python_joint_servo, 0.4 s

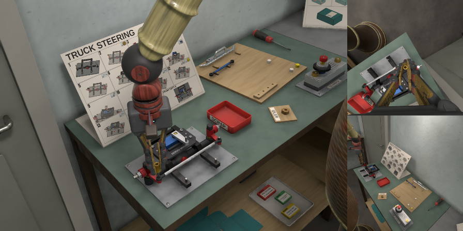R joints -55 30 37 80 0 34 79, 377 492 989, 0 0 -100, 42 91 -1, 11. Torso joints 415. Base. Camera -200 773 1621, 68 -40 -61, -55 -83 -7
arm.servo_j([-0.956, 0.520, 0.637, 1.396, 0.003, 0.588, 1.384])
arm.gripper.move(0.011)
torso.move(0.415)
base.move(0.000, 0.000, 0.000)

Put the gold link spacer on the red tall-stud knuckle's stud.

arm.servo_j([-0.957, 0.536, 0.644, 1.389, 0.003, 0.573, 1.384])
arm.gripper.move(0.009)
